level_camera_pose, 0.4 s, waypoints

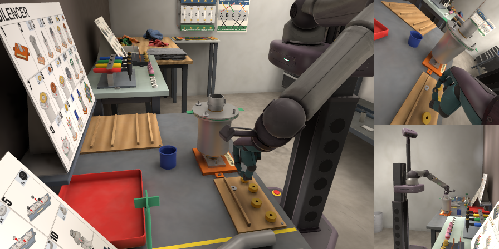R 150 405 565, -1 100 -1, -19 0 98, 6, tips 18 31 108, 18 58 109, 7 45 63, -10 42 56, -22 42 51. Base. Camera 469, 1 42 91, 100 -2 0
R538601391499600499481500598006t500500500i500500500m500500500r500500500l500500500 B500500500

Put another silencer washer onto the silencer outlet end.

R537574402500600500484500599000t499503497i502492496r500501500l501500500
